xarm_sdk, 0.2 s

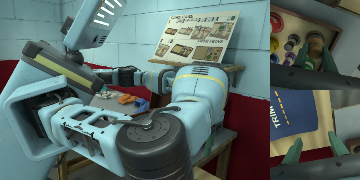R 444 -358 184, 0 1 -100, -38 92 0, 60. L 554 -113 94, 1 -1 -100, -88 -47 0, 30. Base. Camera 104 -770 477, 33 91 -25, 94 -33 3
right.set_servo_cartesian([444.3, -357.6, 183.7, 179.7, 0.1, -157.4])
right.set_gripper_position(461)
left.set_servo_cartesian([554.0, -112.6, 94.0, -179.9, -0.5, -62.1])
left.set_gripper_position(232)
base.move(0.0, 0.0, 0.0)

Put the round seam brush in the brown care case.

right.set_servo_cartesian([444.2, -357.5, 183.7, 179.7, 0.1, -157.4])
left.set_servo_cartesian([555.0, -112.5, 91.0, -179.9, -0.5, -62.1])
left.set_gripper_position(194)
base.move(0.0, -0.1, 0.0)
